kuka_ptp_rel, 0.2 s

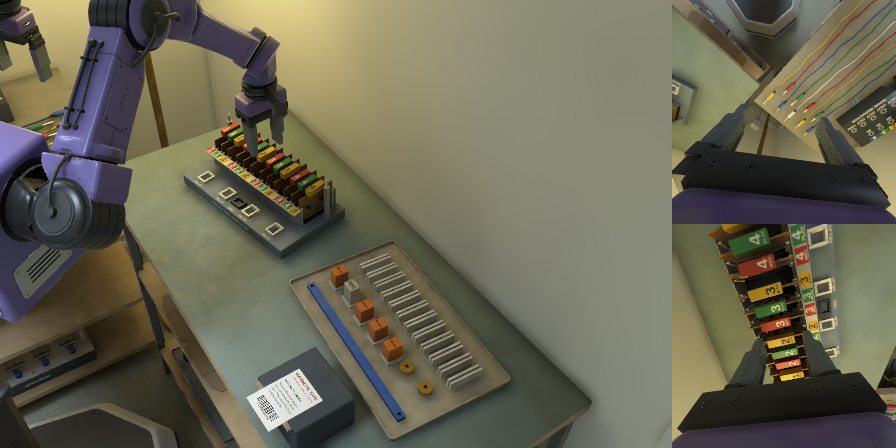R joints 136 -6 -8 87 28 -59 -57, 565 -259 141, 0 -1 -100, -90 44 0, 52. L joints 138 53 56 114 85 103 -161, 443 217 266, 0 0 -100, 0 100 0, 94. Torso joints 739. Base. Camera -435 -858 1018, 66 29 -69, 40 -91 0

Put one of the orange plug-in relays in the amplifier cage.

R: PTP_REL {A1 2.51, A2 1.08, A3 -4.41, A4 6.21, A5 2.19, A6 3.10, A7 6.15}
R: GRIP(48.7)
L: PTP_REL {A1 -0.05, A2 -0.03, A3 -0.02, A4 -0.09, A5 0.01, A6 -0.01, A7 -0.07}
